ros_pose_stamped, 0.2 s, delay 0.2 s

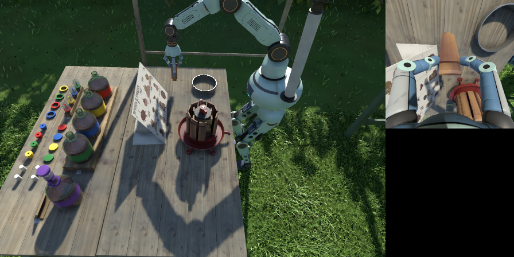R 573 -55 213, -4 3 -100, -92 39 5, 97, tips 0 -30 145, 23 17 147, -96 55 128. Base. Camera 440 1169 1165, 0 -61 -79, -100 -3 3
pose: {position: {x: 0.5732, y: -0.0552, z: 0.2127}, orientation: {x: 0.552, y: -0.834, z: -0.022, w: 0.008}}
gripper: {position: 0.0968}
thumb: {thumb_x: 0.0000, thumb_y: -0.0298, thumb_z: 0.1447}
index: {index_x: 0.0229, index_y: 0.0168, index_z: 0.1473}
middle: {middle_x: -0.0963, middle_y: 0.0555, middle_z: 0.1279}
base: {forward: 0.0000, left: 0.0000, turn_left: 0.000}

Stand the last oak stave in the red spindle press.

pose: {position: {x: 0.5694, y: -0.0534, z: 0.2155}, orientation: {x: 0.552, y: -0.834, z: -0.019, w: 0.006}}
gripper: {position: 0.0820}
thumb: {thumb_x: 0.0000, thumb_y: -0.0254, thumb_z: 0.1433}
index: {index_x: 0.0194, index_y: 0.0116, index_z: 0.1457}
middle: {middle_x: -0.0974, middle_y: 0.0560, middle_z: 0.1266}
base: {forward: -0.0770, left: 0.0355, turn_left: 0.001}
